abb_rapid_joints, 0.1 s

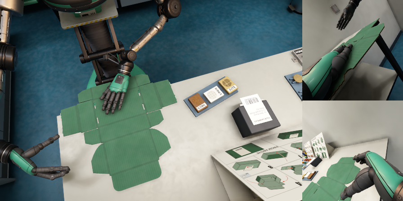R joints 64 24 -21 37 101 -70 -6, 679 -187 965, -16 91 -39, 98 17 0, 96, tips 15 -12 123, 21 106 124, 4 106 125, -13 107 122, -28 104 102. L joints 23 40 -54 114 0 -32 42, 464 13 794, 37 -26 -89, -73 51 -46, 30, tips 55 -104 75, 27 -144 96, 4 -154 101, -18 -145 97, -40 -123 85. Torso joints 251. Base. Camera 844 94 1565, -39 10 -92, 29 96 -2
T_ROB_R: MoveAbsJ [63.6,24.1,-21.3,36.9,101.0,-69.6,-5.9], vmax, fine, tool0;
T_ROB_R: g_MoveTo 96.0;
T_ROB_R: Set_thumb [15.0,-12.1,123.1];
T_ROB_R: Set_index [21.1,105.7,124.2];
T_ROB_R: Set_middle [4.0,106.3,125.3];
T_ROB_R: Set_ring [-12.5,106.7,121.6];
T_ROB_R: Set_little [-28.2,104.4,102.2];
T_ROB_L: MoveAbsJ [23.1,40.3,-54.3,114.2,-0.5,-32.4,41.9], vmax, fine, tool0;
T_ROB_L: g_MoveTo 30.0;
T_ROB_L: Set_thumb [54.5,-103.9,74.5];
T_ROB_L: Set_index [26.6,-143.9,96.1];
T_ROB_L: Set_middle [4.2,-153.9,101.2];
T_ROB_L: Set_ring [-18.0,-145.1,96.8];
T_ROB_L: Set_little [-39.9,-123.2,85.0];
Set_torso [251.4];
Set_base [0.0,0.0,0.0];

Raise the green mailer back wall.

T_ROB_R: MoveAbsJ [64.0,24.0,-21.3,36.2,101.0,-69.7,-6.2], vmax, fine, tool0;
T_ROB_R: Set_thumb [14.9,-12.0,123.1];
T_ROB_L: MoveAbsJ [23.7,39.9,-55.7,113.4,0.3,-33.8,40.9], vmax, fine, tool0;
T_ROB_L: g_MoveTo 28.1;
T_ROB_L: Set_thumb [57.5,-101.0,76.5];
T_ROB_L: Set_index [26.5,-139.8,100.4];
T_ROB_L: Set_middle [5.9,-148.3,107.6];
T_ROB_L: Set_ring [-16.1,-140.2,102.2];
T_ROB_L: Set_little [-39.8,-122.0,85.5];
